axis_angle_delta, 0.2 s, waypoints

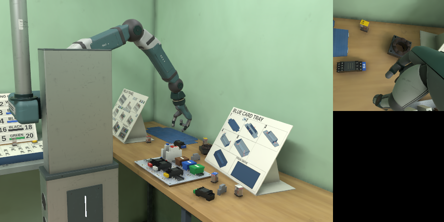R 151 -608 139, 43 21 -88, -52 -73 -43, 25, tips 15 19 124, 15 74 125, 7 44 75. Base. Camera -1293 361 556, 84 -52 -19, -52 -85 2

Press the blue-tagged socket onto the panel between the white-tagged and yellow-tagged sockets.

position: 3.4 -2.0 -1.2; rotation: -0.39 0.20 0.90 16.8; gripper: 2.5; thumb: 0.0 0.0 0.0; index: 0.0 0.0 0.0; middle: 0.0 0.0 -0.1
base: 0.0 0.0 0.0
